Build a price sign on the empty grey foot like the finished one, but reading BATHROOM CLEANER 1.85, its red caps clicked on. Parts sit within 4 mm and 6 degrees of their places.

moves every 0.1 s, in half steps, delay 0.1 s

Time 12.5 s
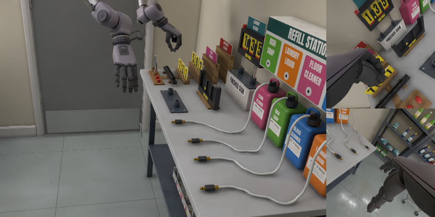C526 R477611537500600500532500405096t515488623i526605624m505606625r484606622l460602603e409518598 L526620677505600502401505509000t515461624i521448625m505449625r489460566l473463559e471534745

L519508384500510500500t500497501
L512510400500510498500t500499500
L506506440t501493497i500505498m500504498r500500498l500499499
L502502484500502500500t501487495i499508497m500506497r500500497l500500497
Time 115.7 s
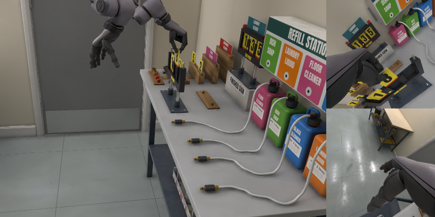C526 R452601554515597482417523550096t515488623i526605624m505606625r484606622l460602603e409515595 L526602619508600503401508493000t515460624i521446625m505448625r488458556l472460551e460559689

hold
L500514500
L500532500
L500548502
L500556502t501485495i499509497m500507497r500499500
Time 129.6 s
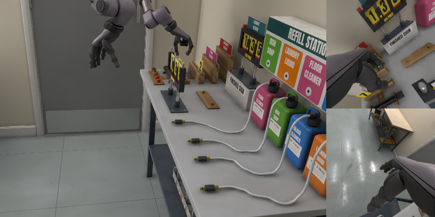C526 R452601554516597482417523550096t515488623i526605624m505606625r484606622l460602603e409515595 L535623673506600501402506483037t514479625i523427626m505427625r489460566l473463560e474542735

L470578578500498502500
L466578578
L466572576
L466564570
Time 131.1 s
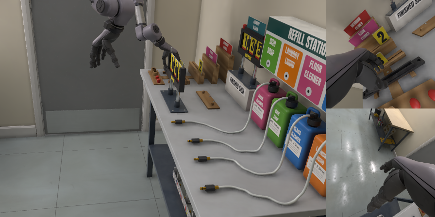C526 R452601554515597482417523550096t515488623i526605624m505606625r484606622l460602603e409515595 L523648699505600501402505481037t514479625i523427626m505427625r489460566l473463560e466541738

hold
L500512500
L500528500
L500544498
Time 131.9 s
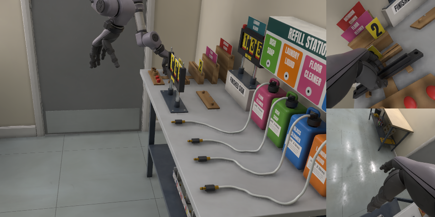C526 R452601554515597482417523550096t515488623i526605624m505606625r484606622l460602603e409515595 L523660699505600501402505481026t515473625i522433626m505431625r489460566l473463560e467547728

Lt500495500i499507500m500505500
Lt500495500i499507500m500505500
L500500500t500500499i500502499m500505500
Lt500493498i499506498m500502499
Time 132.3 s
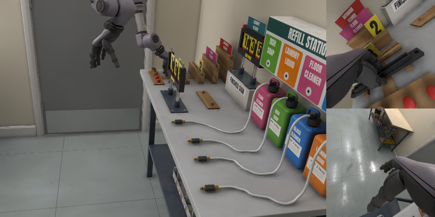C526 R452601554516597482417523550096t515488623i526605624m505606625r484606622l460602603e409515595 L523661699504600501402504481021t515472625i522437627m505436626r489460566l473463560e467547728

Lt501481494i499511496m500506497r500500498l500500498
L502498500t503471490i499515495m500510495r500500497
L504480498t504469488i499517494m500512494l500500497
L504456496r500500497
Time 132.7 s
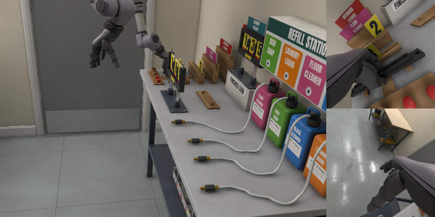C526 R452601554515597482417523550096t515488623i526605624m505606625r484606622l460602603e409515595 L523660699504600501402504481018t514470624i522437626m505436625r489460563l473463557e467547729

L508428488r500500497l500500498
L512408476l500500498
L516396462r500500497l500500498
L516396454
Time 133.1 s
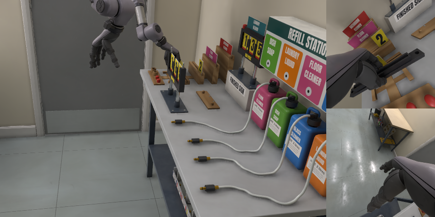C526 R452601554516597482417523550096t515488623i526605624m505606625r484606622l460602603e409515595 L526642694504600501402504481018t514470624i522437626m505436625r489460560l473463555e467540739

L516398444r500499497l500499498
L514402436
L512406428
L510412424r500499498l500499498
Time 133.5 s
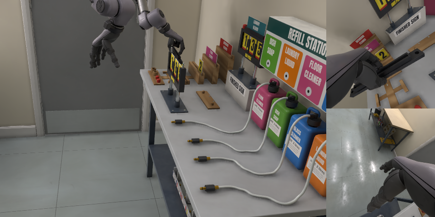C526 R452601554516597482417523550096t515488623i526605624m505606625r484606622l460602603e409515595 L528622682504600501402504481018t514470624i522437626m505436625r488459557l473462553e471537742

L508416416
L507422410
L503432408
L501438402
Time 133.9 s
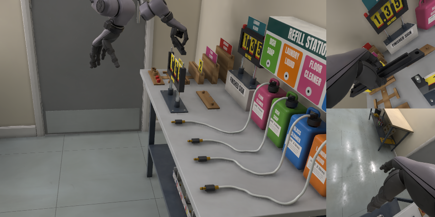C526 R452601554515597482417523550096t515488623i526605624m505606625r484606622l460602603e409515595 L530606664504600501402504481018t514470624i522437626m505436625r488458556l472461551e473543734

L499446394
L497456390
L493470388500502498500
L491484388
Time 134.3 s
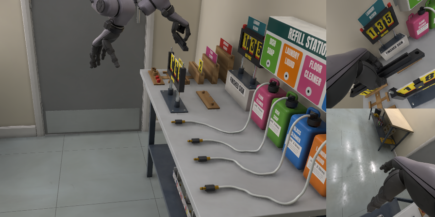C526 R452601554515597482417523550096t515488623i526605624m505606625r484606622l460602603e409515595 L529597642505600501402505481018t514470624i522437626m505436625r488458556l472461551e468555712

L489502392
L487514402500500500500
L488522426t506471489r500499500l500499499
L492522454
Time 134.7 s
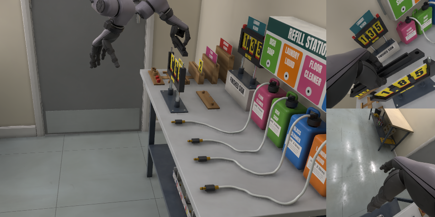C526 R452601554515597482417523550096t515488623i526605624m505606625r484606622l460602603e409515595 L526599623505600501402505481018t515470624i522437626m505437625r488458556l472461551e462559690

L496516480
L498506494
hold
hold
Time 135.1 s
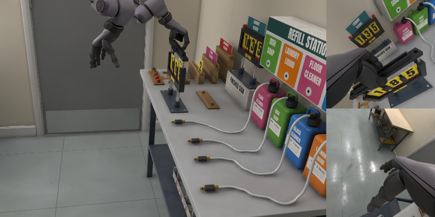C526 R452601554515597482417523550096t515488623i526605624m505606625r484606622l460602603e409515595 L526601620505600501402505481018t516470624i522437626m505437624r488457556l472460550e461559687

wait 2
L500500502498502500500
L498502502496502500500
L496504502494502500500t503470489m500511496
L496504500496502502500
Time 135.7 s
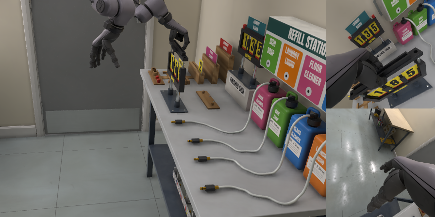C526 R452601554515597482417523550096t515488623i526605624m505606625r484606622l460602603e409515595 L526601620505600499402505482018t516470624i522437626m505437624r488457556l472460550e461559689

L498510500498502502500
L500516500
L500520500
L500516500
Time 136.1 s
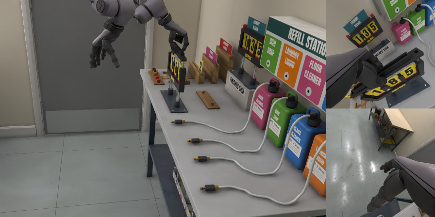C526 R452601554515597482417523550096t515488623i526605624m505606625r484606622l460602603e409515595 L525604620504600498401504483018t515470625i522437626m505436625r488457556l472460550e461559690

L500510500
L498510502500500500500
hold
hold
L496500502
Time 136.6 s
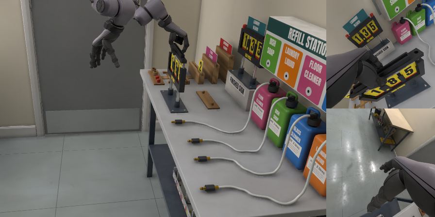C526 R452601554516597482417523550096t515488623i526605624m505606625r484606622l460602603e409515595 L526604620505600497401504483018t515470625i522437626m505437625r488457556l472460550e461559690

L496490502
L498484500
L502480500
L502486500
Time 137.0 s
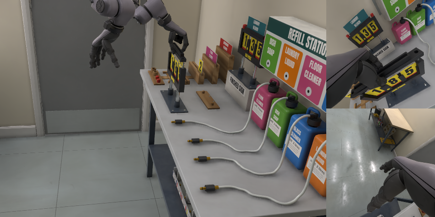C526 R452601554515597482417523550096t515488623i526605624m505606625r484606622l460602603e409515595 L525602620504600497401504483018t515470625i522437626m505436625r488457556l472460550e461559690

L500494500
hold
hold
hold
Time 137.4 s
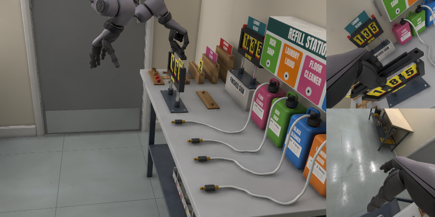C526 R452601554515597482417523550096t515488623i526605624m505606625r484606622l460602603e409515595 L525601620504600498401504483018t515470625i522437626m505436625r488457556l472460550e461559690

hold
L500500498502498498500
L500504498502496498500
L498510498502496498500
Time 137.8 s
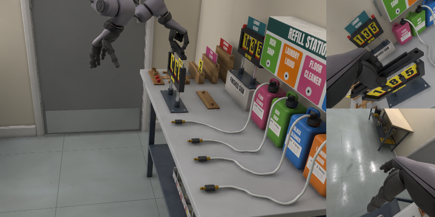C526 R452601554515597482417523550096t515488623i526605624m505606625r484606622l460602603e409515595 L525601620505600498402505482018t515470625i522437626m505436625r488457556l472460550e460559689

L500516500
L500518500
L502518500
L500512500
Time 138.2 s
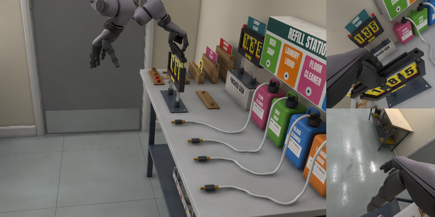C526 R452601554515597482417523550096t515488623i526605624m505606625r484606622l460602603e409515595 L525605620506600499402505481018t515470625i522437626m505436625r488457556l472460550e460559689

L500504500
hold
hold
L500510500
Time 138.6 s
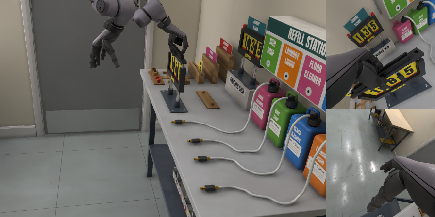C526 R452601554515597482417523550096t515488623i526605624m505606625r484606622l460602603e409515595 L525606620506600499402505481018t515470625i522437626m505436625r488457556l472460550e460559689

L500520500t503478492i499514496m500509496
L500524500t501492498i500505499m500503499
L500520500t500501500i500499500m500499500
hold
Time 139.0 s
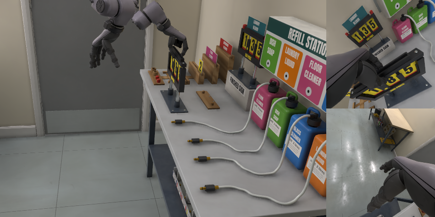C526 R452601554515597482417523550096t515488623i526605624m505606625r484606622l460602603e409515595 L525609620506600499402505481020t515471625i522436626m505436625r488457556l472460550e460559689

L500504500m500499500
Lt500500499i500499500m500499500
Lt500502500i500497500m500497500
Lt500506500i501493499m500494500r500501503l500501503
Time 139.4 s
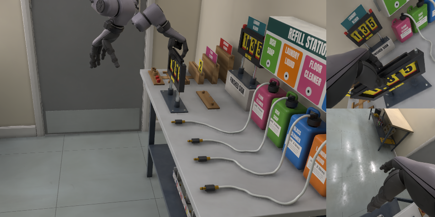C526 R452601554515597482417523550096t515488623i526605624m505606625r484606622l460602603e409515595 L525610620506600499402505481023t515472625i522434626m505434626r488457556l472460550e460559689

Lt500508500i501492499m500492500r500502506l500501504
Lt500506500r500503507l500501505
Li500498500m500498500r500502506l500501505
Lr500501504l500501504
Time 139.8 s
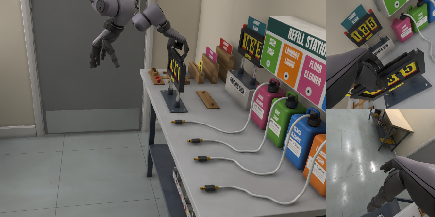C526 R452601554515597482417523550096t515488623i526605624m505606625r484606622l460602603e409515595 L525610620506600499402505481038t515480625i523427625m505426625r489460562l473461555e460559689

Lr500500503l500501504
L500498500t500499500
L500482500
L500462500t500498500i500502500m500502500
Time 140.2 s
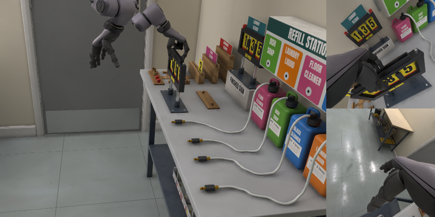C526 R452601554515597482417523550096t515488623i526605624m505606625r484606622l460602603e409515595 L525610620506600499402505481038t515480625i523427625m505427625r489460566l473462559e460559689

L500450502t500496499
L500448508t501488498i500506499m500506499r500500498l500500498
L498450528500500502500t500498500i500501500m500501500r500500501l500501500
L496456548t500502500r500500501
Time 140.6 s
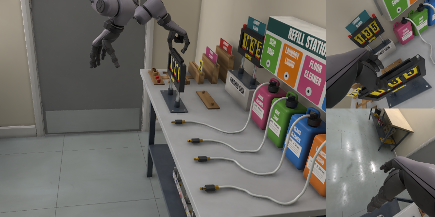C526 R452601554516597482417523550096t515488623i526605624m505606625r484606622l460602603e409515595 L525600621506600499402505481027t515472624i522431625m505431625r489460565l473462559e460559691

L492468576502500502500l500500501
L487482596502500502500
L485502612
L483522614500500502500
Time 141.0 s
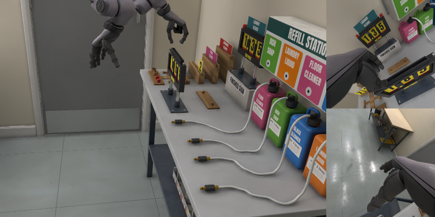C526 R452601554515597482417523550096t515488623i526605624m505606625r484606622l460602603e409515595 L523594637504600499402504481032t515477624i523430625m505429625r489460566l473463560e460556709

L481544604500500504500
L479562594
L478582582
L476594570500500502500
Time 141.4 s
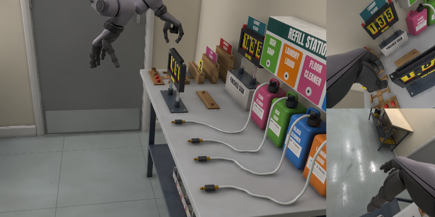C526 R452601554516597482417523550096t515488623i526605624m505606625r484606622l460602603e409515595 L519604658502600499402502481032t515477624i523430625m505429625r489460566l473462560e458547729

L476602554
L476604544500500502500
L474612536
L474612530500500502500
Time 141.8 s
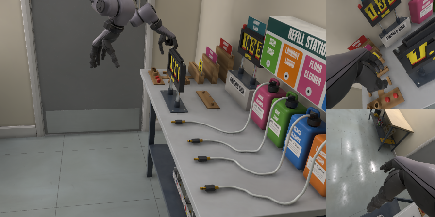C526 R452601554515597482417523550096t515488623i526605624m505606625r484606622l460602603e409515595 L514625669501600500402501481032t515477624i523430625m505429625r489460566l473462560e454545731

L476608524
L476598522
L480578518
L486554514
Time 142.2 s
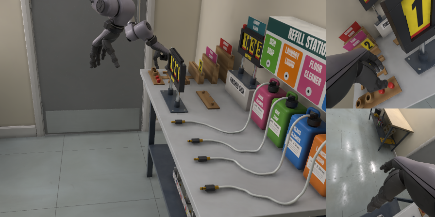C526 R452601554515597482417523550096t515488623i526605624m505606625r484606622l460602603e409515595 L509646674501600500402500481032t515477624i523430625m505429625r489460566l473462560e453549725

L494528508
hold
hold
hold
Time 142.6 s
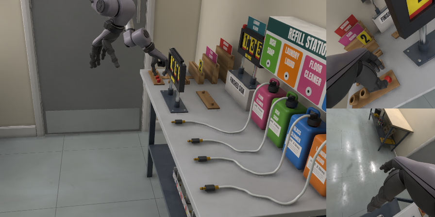C526 R452601554515597482417523550096t515488623i526605624m505606625r484606622l460602603e409515595 L508652675501600499402500481032t515477624i523430625m505429625r489460566l473462560e453549724

L498518502502500502500
L496536502t500499501i500502500m500502500
L498542500t500496501i500505500m500505500
L498538502m500505500
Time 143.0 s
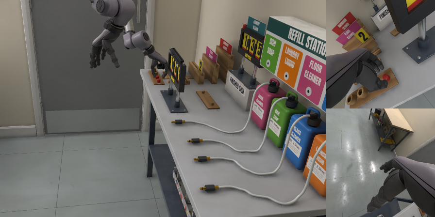C526 R452601554515597482417523550096t515488623i526605624m505606625r484606622l460602603e409515595 L507657676500600500402500481030t515476625i522431625m505431625r489460566l473462560e455551720

L500522502t500494500i499505500m500505500
Lt500494500i499505500m500505500
Lt500494500i499505500m500505500
Lt500494500i499506500m500505500
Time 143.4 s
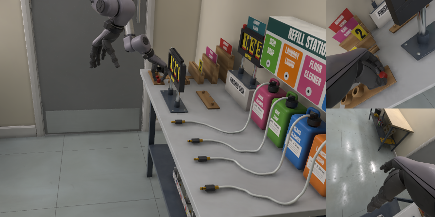C526 R452601554515597482417523550096t515488623i526605624m505606625r484606622l460602603e409515595 L507660676500600500402500481017t515470625i522437626m505438625r489460566l473462560e455552718

L500500500t500499500i500501500m500505500
Lt500496499i500502499m500501499
Lt501491497i500504498m500503498r500500499l500500499
Lt501485496i499507498m500504498r500500497l500500497
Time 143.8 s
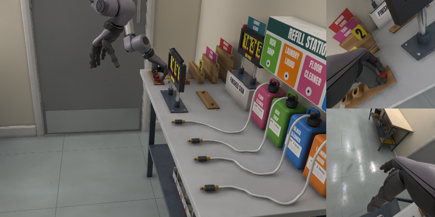C526 R452601554515597482417523550096t515488623i526605624m505606625r484606622l460602603e409515595 L507660676500600500402500481015t515469625i522438625m505439625r489460566l473462559e455552718

Lt501488496m500505498
L500502500r500500497
Lr500500497l500500498
Ll500500498
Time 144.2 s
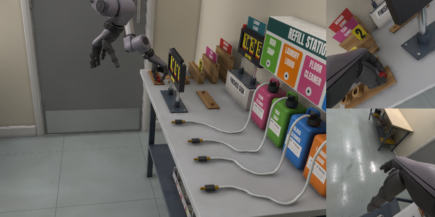C526 R452601554516597482417523550096t515488623i526605624m505606625r484606622l460602603e409515595 L507660676500600500402500481013t514468624i522439626m505440625r489460562l473462556e455552718

Lt502487497i499507498m500506498r500500497l500500498
Lt502485496i499508498r500500497l500500498
L498490500i499508497m500506497l500499498
L498472500500502500500r500499497l500499498
L496446498500506500500t502485495l500499498
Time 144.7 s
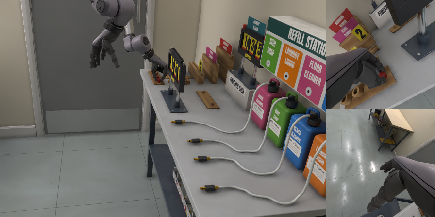C526 R452601554515597482417523550096t515488623i526605624m505606625r484606622l460602603e409515595 L507659676500600500402500482013t514467625i522439626m505440625r489460559l473462553e455551720

L492418492500510500500
L490402484500514500500r500499499l500499499
L490394478500516500500
L492390470500514500500
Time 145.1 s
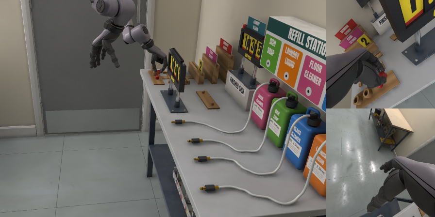C526 R452601554515597482417523550096t515488623i526605624m505606625r484606622l460602603e409515595 L506642674500600500401500489013t515467624i522439625m505440625r488458556l472461552e449545730

L496390462500514500500
L500396452500512500500
L502402446500512500500
L506404438500512500500
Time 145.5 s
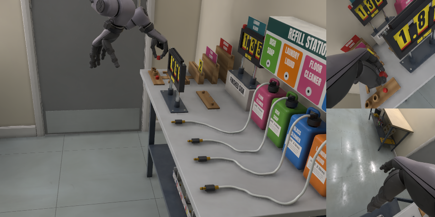C526 R452601554515597482417523550096t515488623i526605624m505606625r484606622l460602603e409515595 L505620666499600500400499498013t515467624i522439625m505440625r488458556l472461551e444542732

L510410430500512500500
L516418424500512500500
L520426416500512500500
L527436408500514500500
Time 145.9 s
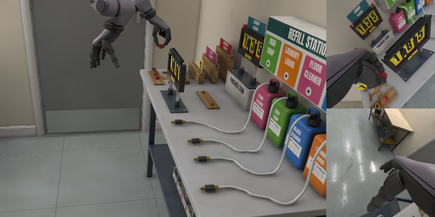C526 R452601554515597482417523550096t515488623i526605624m505606625r484606622l460602603e409515595 L507602651499600500400499507013t515467624i522439625m505440625r488458556l472461551e444548723

L529446404500514500500
L533456402500512500500
L537466398500512500500
L541478392500512500500
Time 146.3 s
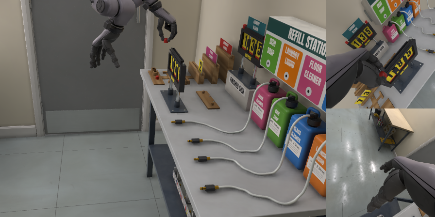C526 R452601554515597482417523550096t515488623i526605624m505606625r484606622l460602603e409515595 L513592632499600500401499516013t515467624i522439625m505440625r488458556l472461551e452556704

L541490396500512500500
L543502396500512500500
L545514396500514500500
L543526402498514498500
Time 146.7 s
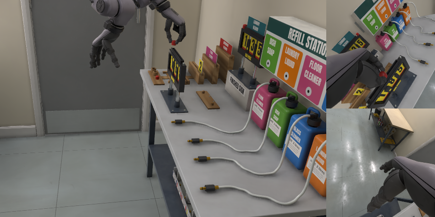C526 R452601554516597482417523550096t515488623i526605624m505606625r484606622l460602603e409515595 L522591610499600501403499525013t515467624i522439625m505440625r488458556l472461551e463559684

L538538416498514498500
L532544434498512500500
L522538458
L512528478
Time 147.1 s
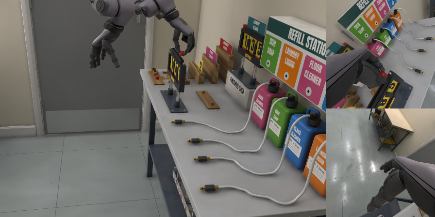C526 R452601554516597482417523550096t515488623i526605624m505606625r484606622l460602603e409515595 L530598594499600501406499533013t515467624i522439625m505440625r488458556l472461551e470558674

L502514492
L500506500
hold
hold
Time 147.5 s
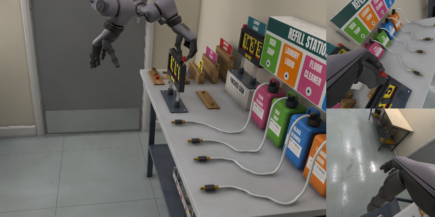C526 R452601554516597482417523550096t515488623i526605624m505606625r484606622l460602603e409515595 L530601592499600500406499533013t515467624i522439625m505440625r488458556l472461551e470558673

L498500500500500498500
L496500500
L496508500
L498514500
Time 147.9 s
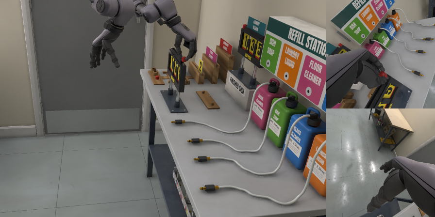C526 R452601554515597482417523550096t515488623i526605624m505606625r484606622l460602603e409515595 L530601592500600500406500533013t515467624i522439625m505440625r488458556l472461551e469558673

L500518500
L500516500
hold
hold
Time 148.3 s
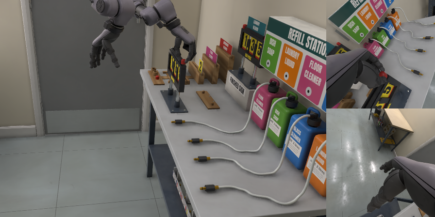C526 R452601554515597482417523550096t515488623i526605624m505606625r484606622l460602603e409515595 L530604592500600500406500533013t515467624i522439625m505440625r488458556l472461551e469558673

Lt503486495i499509497r500499499l500499499
hold
L500502502t504481493i499511496m500509496r500499500
L498508502t505467485i498519493m500515493r500500502l500500501
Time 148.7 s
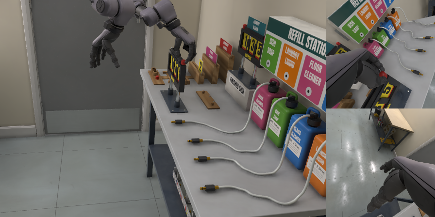C526 R452601554515597482417523550096t515488623i526605624m505606625r484606622l460602603e409515595 L530604592500600500406500533013t515467624i522439625m505440625r488457555l472460551e469558673

L498516504t507456475i498525489m500521489r500500501
L496520508i498526488
L492526514t506456475r500500499
L490530518t506457475l500500499
